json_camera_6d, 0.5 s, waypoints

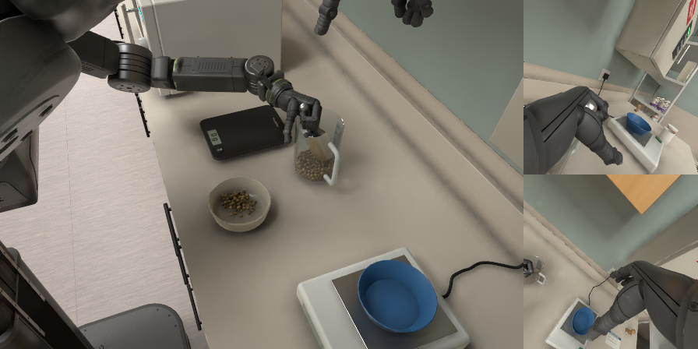R 110 -168 434, 0 68 73, 94 -25 23, 81, tips 13 -10 103, 18 89 104, 3 90 105, -11 90 102, -24 88 86. L 94 -82 823, 3 90 -43, -98 10 15, 24, tips -1 3 102, 17 -34 54, 4 -32 54, -7 -33 53, -18 -35 83. Camera 737, -1 -68 -73
{"right": {"position": [0.110, -0.168, 0.434], "rotation": [-0.343, -0.684, 0.644, 0.939, -0.252, 0.233], "gripper": 0.081, "thumb": [0.013, -0.010, 0.103], "index": [0.018, 0.089, 0.104], "middle": [0.003, 0.090, 0.105], "ring": [-0.011, 0.090, 0.102], "little": [-0.024, 0.088, 0.086]}, "left": {"position": [0.094, -0.082, 0.823], "rotation": [-0.179, -0.421, -0.889, -0.983, 0.101, 0.150], "gripper": 0.024, "thumb": [-0.001, 0.003, 0.102], "index": [0.017, -0.034, 0.054], "middle": [0.004, -0.032, 0.054], "ring": [-0.007, -0.033, 0.053], "little": [-0.018, -0.035, 0.083]}}

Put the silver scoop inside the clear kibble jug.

{"right": {"position": [0.110, -0.168, 0.434], "rotation": [-0.343, -0.684, 0.644, 0.939, -0.252, 0.232], "gripper": 0.081, "thumb": [0.013, -0.010, 0.103], "index": [0.018, 0.089, 0.104], "middle": [0.003, 0.090, 0.105], "ring": [-0.011, 0.090, 0.102], "little": [-0.024, 0.088, 0.086]}, "left": {"position": [0.094, -0.079, 0.826], "rotation": [-0.186, -0.412, -0.892, -0.982, 0.105, 0.157], "gripper": 0.025, "thumb": [-0.001, 0.003, 0.102], "index": [0.017, -0.035, 0.051], "middle": [0.004, -0.034, 0.052], "ring": [-0.007, -0.034, 0.048], "little": [-0.018, -0.035, 0.083]}}
